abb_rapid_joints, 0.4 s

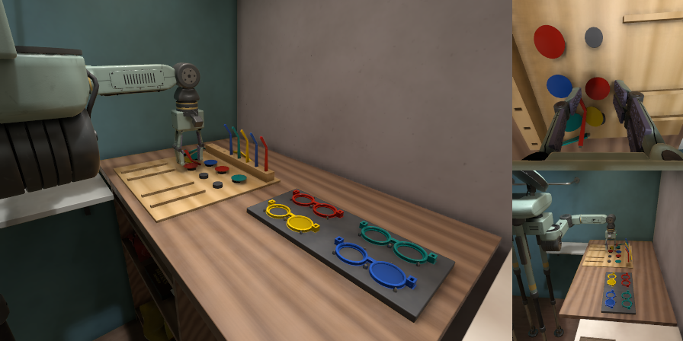R joints -92 95 86 102 84 93 87, 609 326 851, 0 0 -100, -99 13 0, 54. Torso joints 619. Base. Camera 207 -403 1135, 64 67 -37, 73 -68 3
MoveAbsJ [-91.6,95.3,85.7,102.1,84.0,93.3,86.7], vmax, fine, tool0;
g_MoveTo 54.2;
Set_torso [619.0];
Set_base [0.0,0.0,0.0];

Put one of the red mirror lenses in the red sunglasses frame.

MoveAbsJ [-91.7,94.3,87.0,102.4,85.2,92.3,86.6], vmax, fine, tool0;
g_MoveTo 40.2;
